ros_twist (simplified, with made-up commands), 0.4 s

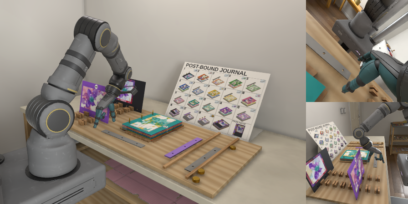R 342 109 885, 0 0 -100, -100 -1 0, 59, tips 12 -9 103, 13 88 104, 5 37 65. Base. Camera -280 -631 1254, 75 60 -28, 64 -77 5

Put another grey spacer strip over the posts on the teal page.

twist: {linear: {x: 0.003, y: -0.064, z: 0.007}, angular: {x: 0.00, y: 0.00, z: 0.00}}
gripper: {position: 0.053}
thumb: {thumb_x: 0.000, thumb_y: 0.020, thumb_z: 0.000}
index: {index_x: 0.000, index_y: -0.013, index_z: 0.002}
middle: {middle_x: 0.000, middle_y: 0.000, middle_z: 0.000}
cmd_vel: {linear: {x: 0.000, y: 0.000}, angular: {z: 0.000}}
